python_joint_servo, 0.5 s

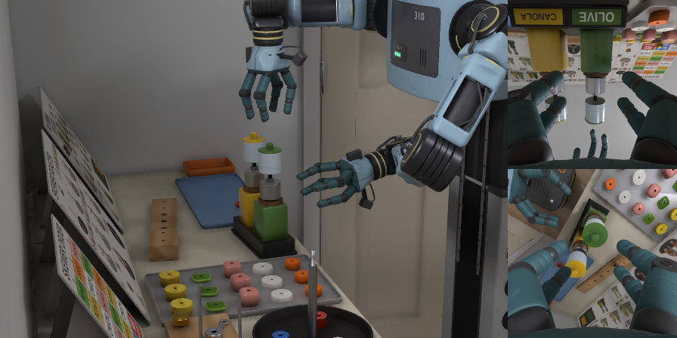R joints 91 11 -79 86 90 -101 44, 455 16 1123, 0 0 -100, 87 50 0, 56, tips 19 -36 131, 19 36 131, -19 36 131, -19 -36 131. L joints 43 18 -116 114 -41 -109 16, 358 17 941, 97 -1 -23, 1 100 0, 67, tips 19 42 131, 19 -42 131, -19 -42 131, -19 41 132. Torso joints 787. Base. Camera 1055 1568 1521, -33 -90 -30, -94 35 -2
right.servo_j([1.584, 0.200, -1.374, 1.494, 1.567, -1.768, 0.770])
right.gripper.move(0.056)
right.move_thumb(0.019, -0.036, 0.131)
right.move_index(0.019, 0.036, 0.131)
right.move_middle(-0.019, 0.036, 0.131)
right.move_ring(-0.019, -0.036, 0.131)
left.servo_j([0.746, 0.307, -2.029, 1.981, -0.715, -1.909, 0.280])
left.gripper.move(0.067)
left.move_thumb(0.019, 0.042, 0.131)
left.move_index(0.019, -0.042, 0.131)
left.move_middle(-0.019, -0.042, 0.131)
left.move_ring(-0.019, 0.041, 0.132)
torso.move(0.787)
base.move(0.000, 0.000, 0.000)

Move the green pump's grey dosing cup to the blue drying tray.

right.servo_j([1.487, 0.196, -1.451, 1.498, 1.481, -1.665, 0.758])
left.servo_j([0.660, 0.340, -1.894, 1.793, -0.759, -1.701, 0.311])
left.move_ring(-0.019, 0.042, 0.132)
